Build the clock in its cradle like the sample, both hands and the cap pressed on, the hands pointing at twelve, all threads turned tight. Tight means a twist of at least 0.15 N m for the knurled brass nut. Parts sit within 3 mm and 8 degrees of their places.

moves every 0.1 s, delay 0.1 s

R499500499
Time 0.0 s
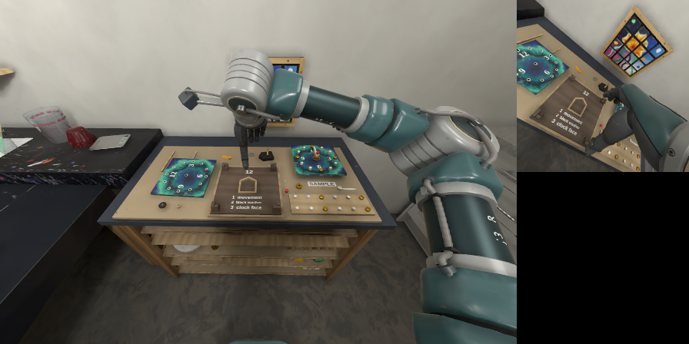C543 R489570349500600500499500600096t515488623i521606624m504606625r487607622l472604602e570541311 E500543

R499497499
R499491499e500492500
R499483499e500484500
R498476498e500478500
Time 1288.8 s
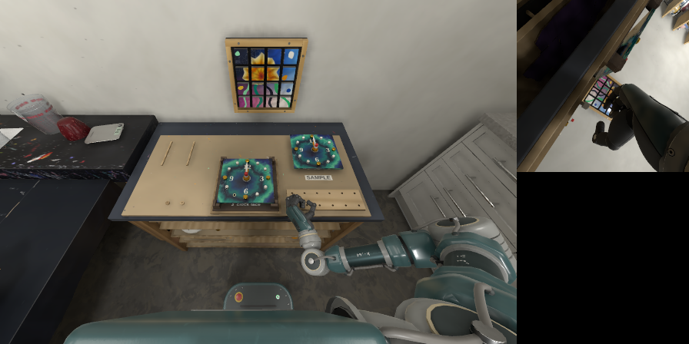C554 R540646328550505586414498550015t517525607i518568608m506543574r490541566l479539559e604594274 E500554

R499491504488506510500e505488502
R498490504487506511500e505487503
R498490504486507511500
R499490504486507510500
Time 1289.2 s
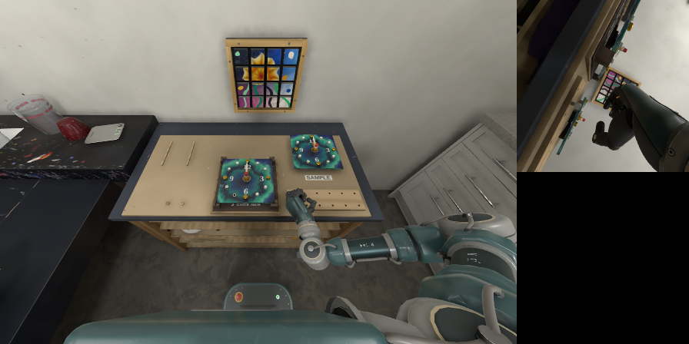C554 R540643330555529578419496559015t517525607i518568608m506543574r490541566l479539559e606589275 E500554

R499490504487507510500
R499491504487507511500
R499490504486507511500
R499490504486507511500
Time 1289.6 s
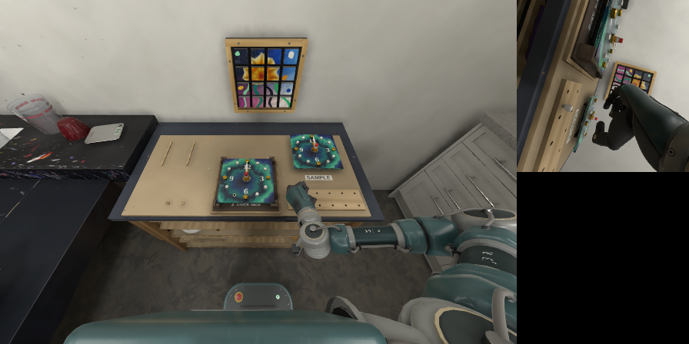C554 R540641332556549567425496566015t517525607i518568608m506543574r490541566l479539559e607586275 E500554

R499491504486507511500
R499492504487507511500
R499493502488507512500
R499495499490508513500
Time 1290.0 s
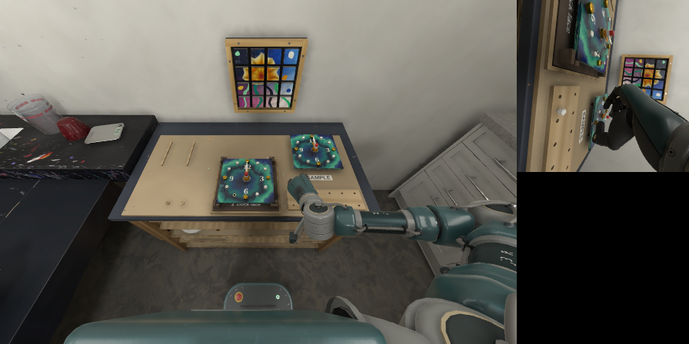C554 R540638333553569550432499574015t517525607i518568608m506543574r490541566l479539559e609581276 E500554

R500498496491509513500e506490496
R499499495492509514500e506491494
R499500495493509514500e506492493
R499500494493509514500
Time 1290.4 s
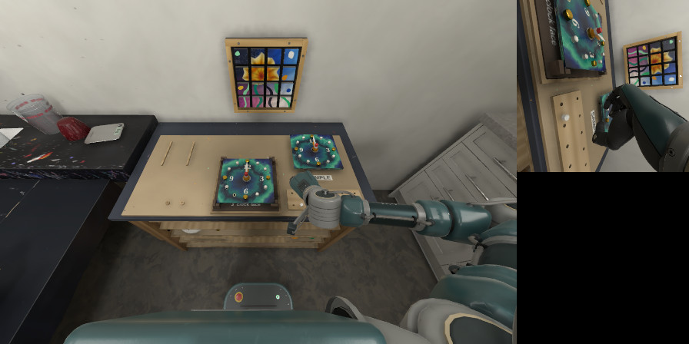C554 R539638331543584534442496582015t517525607i518568608m506543574r490541566l479539559e611577275 E500554

R500500494492509514500
R500500494492509515500
R500500495492509515500
R500500495492509514500
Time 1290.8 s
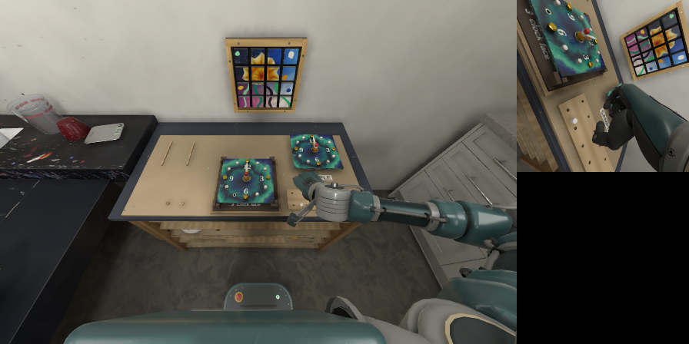C554 R539639328526595518456495590015t517525607i518568608m506543574r490541566l479539559e614574270 E500554

R500500495493509514500
R500501495493509513500
R500501495494508512500
R500501496495506510500
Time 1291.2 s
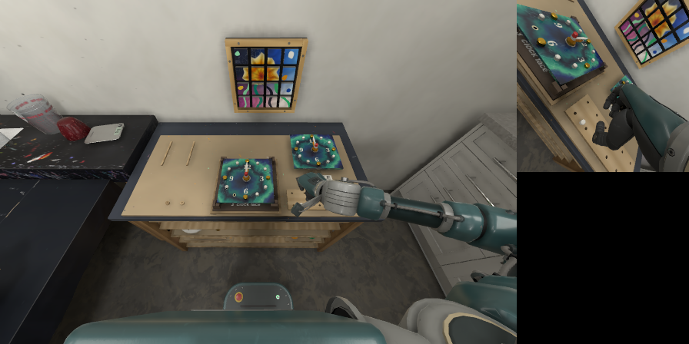C554 R539640326511599506467498594015t517525607i518568608m506543574r490541566l479539559e616572267 E500554

R500500496496505508500
R499500497496504506500
R499500498
R499500499499501501500
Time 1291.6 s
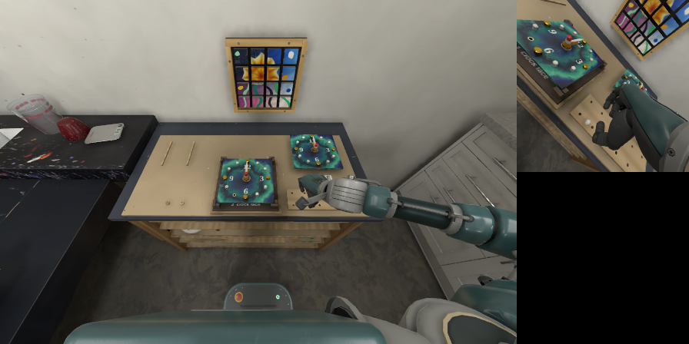C554 R539640325500600500474500597015t517525607i518568608m506543574r490541566l479539559e617571264 E500554

hold
hold
Rt500500501i499501502m500500501
Rt501494509i499509511m500501512
Rt500481516i501523517m499511532
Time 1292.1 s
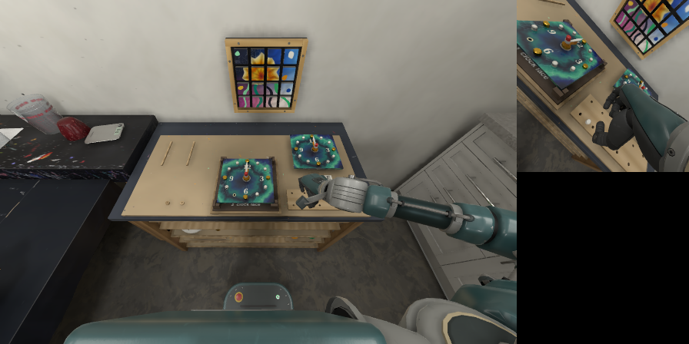C554 R539640325500600500474500597016t517525607i517569610m506543575r490541566l479539559e617571263 E500554

Rt500470515i503531512m499539546
Rt498472507i505525504m501559536
Rt498482500i506513499m501544516
Rt498492498m501525501
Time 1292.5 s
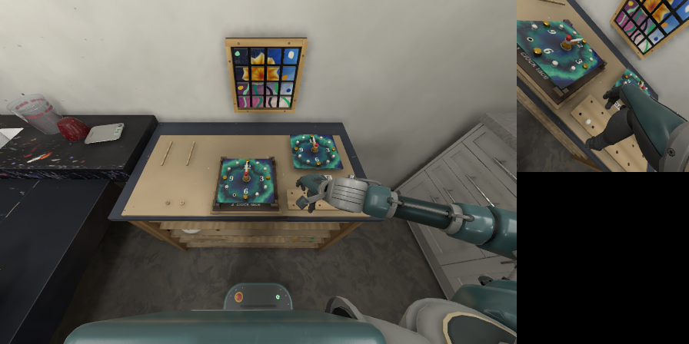C554 R539640325500600500474500597094t516491624i522605625m506596626r490541566l479539559e617571263 E500554

Rm501510499
hold
hold
R499502499500501500500t500509501i500492501m500495500
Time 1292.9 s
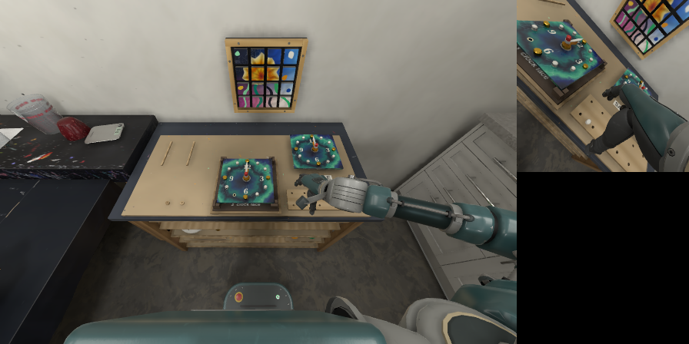C554 R539640325500600500474500597096t515488623i524605624m507606625r490541566l479539559e617571263 E500554

R499504499500502500500t500515501i500487501m500489500
R499505499500504500500t500517501i500485501m500487500
R499505499501504500500t500515500i500487500m500487500
R499505499501504500500t500514500i500488500m500488500
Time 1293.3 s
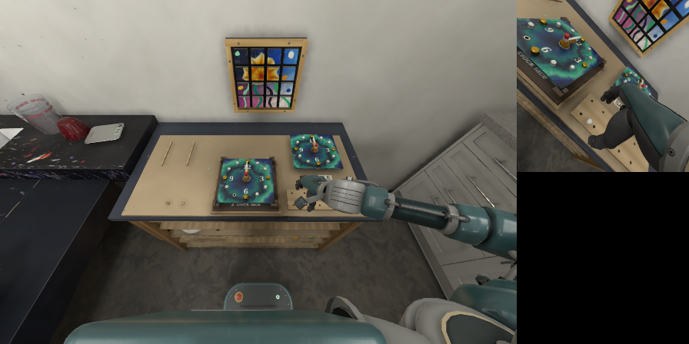C554 R539642325500600500478500598068t515507624i524588625m507592625r490541566l479539559e616572264 E500554

R499506499500505500500t500513500i500488500m500488500
R499507500500505500500t500512500i500488500m500488500
R499507500500505500500t500510500i500488500m500488500
R500507499500505499500i500495500m500488500
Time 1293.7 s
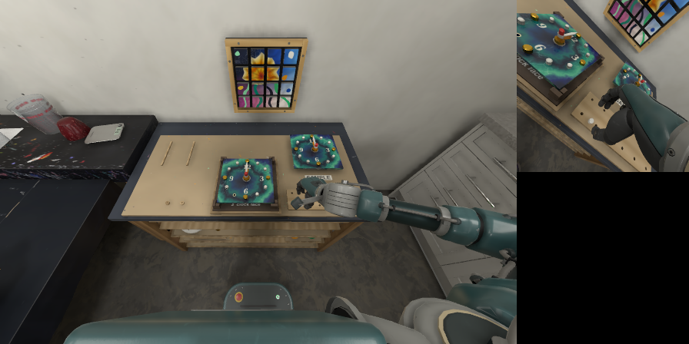C554 R539645325499600500485500599037t515522624i524572625m507576625r490541566l479539559e616574265 E500554

R500507499500506499500t500501500i500496500m500495500
R499507500500505500500t500501500m500496500
R499506500500505500500t500502500i500497500m500499500
R500506499500504500500t500500501i500499500
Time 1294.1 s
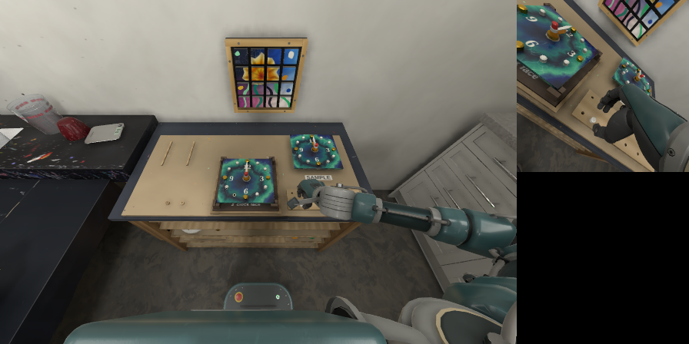C554 R539648325500600500493500600029t515525624i524568625m506569625r490541566l479539559e614577267 E500554

R499505499500504500500t500502500i500498500m500498500
R499505499500503500500t499500500i500501500m500499500
R499504499500503500500i500501500
R499503499500503500500m500501500
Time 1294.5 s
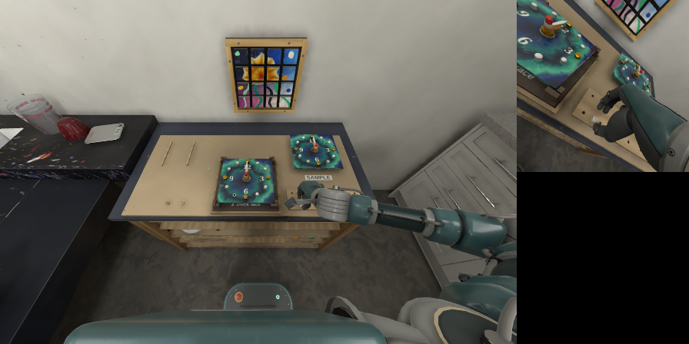C554 R539650325500600500497500600027t515525624i524568625m506568625r490541566l479539559e614578267 E500554

R499503500
R499502500500501499500t501500500
hold
hold
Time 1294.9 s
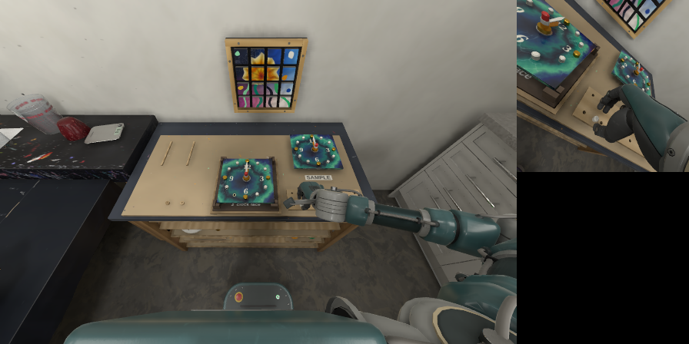C554 R539651325500600500500500600028t515525624i524568625m507569625r490541566l479539559e613580268 E500554

hold
R499499499
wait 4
R499505498t500502500i500498500m500498500
R500510498501501501500t500505499r500500499e500499500
R499512498t500502500i500498500r500499500e499502500
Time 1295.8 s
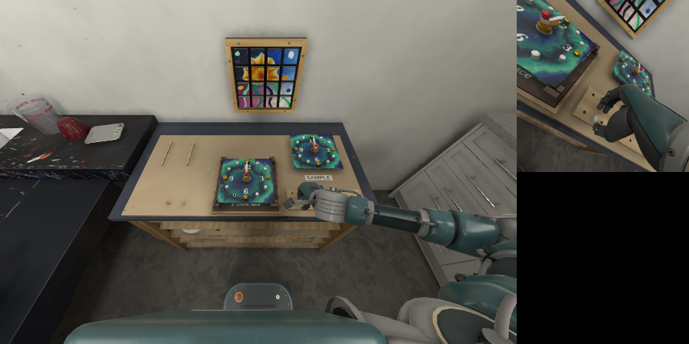C554 R539653325500600500500500600025t515527624i524567625m506567625r490541566l479539559e613580268 E500554

R499509499500500500500t500502500
Rt500506499i500496499m500497499r500500499l500501499
Rt500501500i500499500m500499500r500501500l500501500
R499500499t500504499i500497499m500497499r500500499
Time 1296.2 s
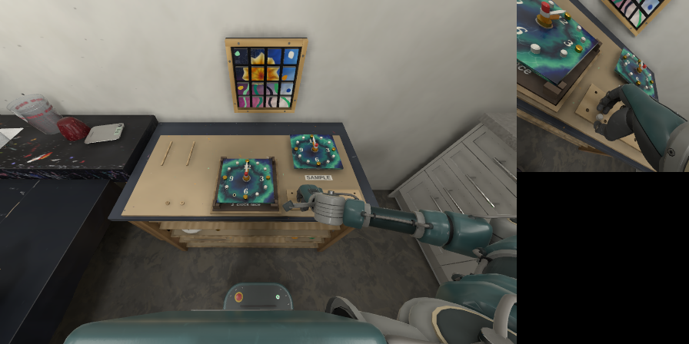C554 R539655325500600500500500600017t515532624i524563625m506564624r490540565l478540559e612581268 E500554

Rt500498501i500500501m500499501r500500501
Rt500501500i500499500m500499500
Rt500498501i500501501m500500501
hold
Ri500501500
Rt500503500i500496500m500497500
Rt500506500i500494500m500494500
Ri500494500m500494500
Rt500505500i500493500m500494500
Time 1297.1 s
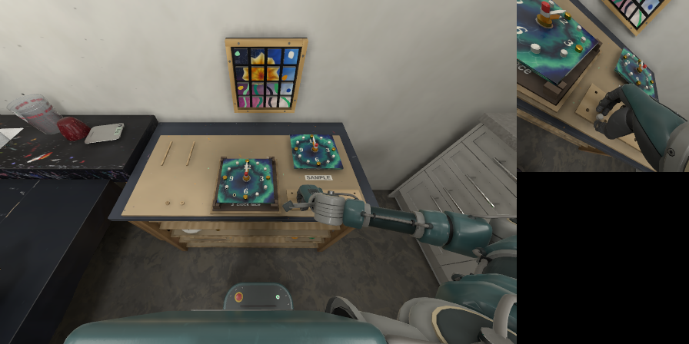C554 R539655325500600500500500600013t515533625i524561626m507561626r490540566l478540559e612581268 E500554

Rt500505500i500493500m500494500
Rt499500499i500493499m500499499
Rt500507497i499497498m499496497r500500499
Rt501515494i498496497m499494496r500500497l501500498
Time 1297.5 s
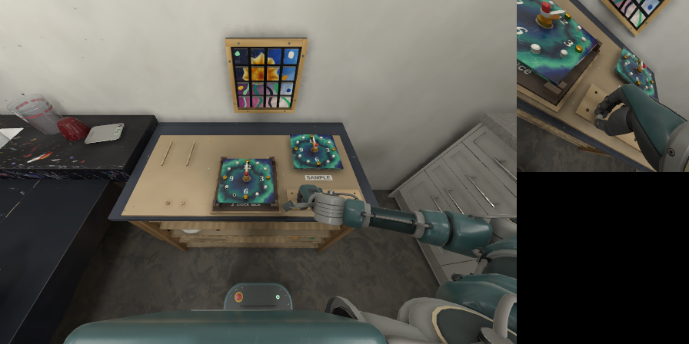C554 R539655325500600500500500600006t515534625i524554626m507557626r490540566l478540559e612581268 E500554

Rt502515495
Rt502513496i499495498r500500497l501500497
Rr500500497
R499497499r500500497l500500498
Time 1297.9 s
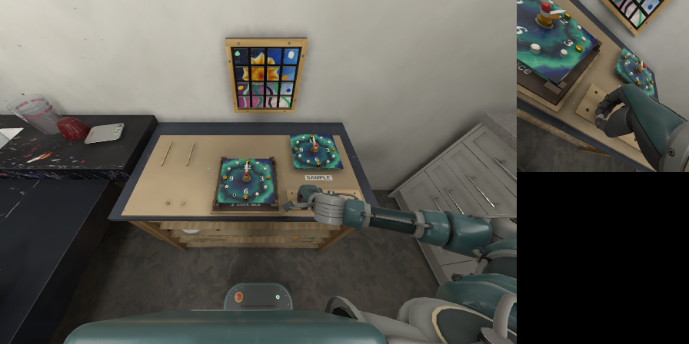C554 R539655325500600500500500600003t516537624i524555625m506557625r490540562l479540557e612581268 E500554

R499494499m500493497r500500497l500500498
R499490499
R498488500t500511497r500501497l500501498
R490488501
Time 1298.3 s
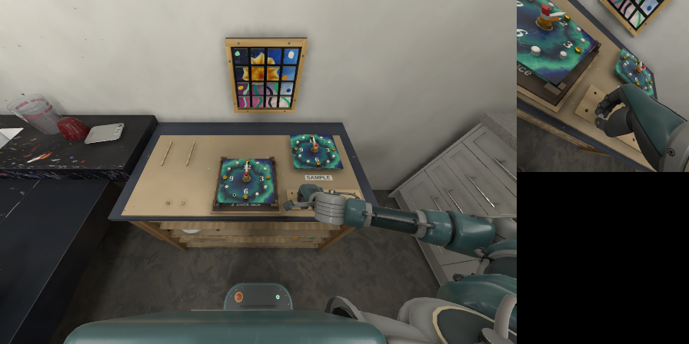C554 R539653325500600500500500600003t516537624i524555625m506557625r490540560l479540554e613580268 E500554

R479489502l500501498
R466487503r499501498l500501498
R457484504e476514533
R446482506e466516543
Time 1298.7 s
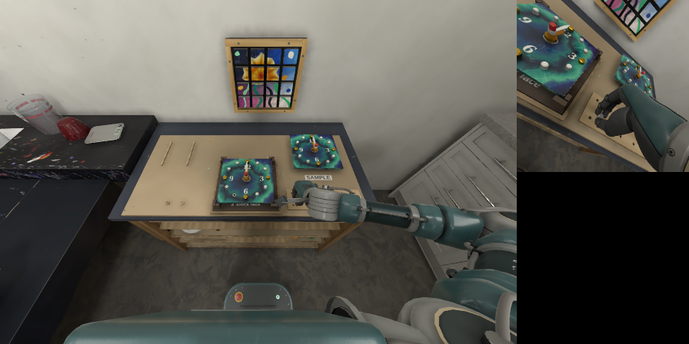C554 R529648326500600500500500600003t516537624i524555625m506557625r490541557l478541552e606584277 E500554

R438482507r500502499e455518548
R433485507e445520548
R431488507e439518544
R432493507e437516537
